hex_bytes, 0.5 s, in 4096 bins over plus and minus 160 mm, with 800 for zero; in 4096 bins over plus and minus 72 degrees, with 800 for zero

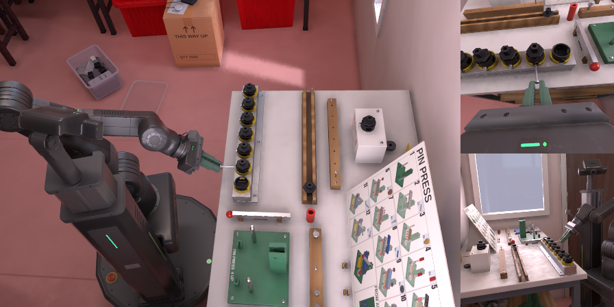R -160 1107 715, 71 71 -7, -9 0 -100, 9. Base. Camera 1155, -9 82 56, 99 11 0

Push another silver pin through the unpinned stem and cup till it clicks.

87580187B800800800FF4800800800
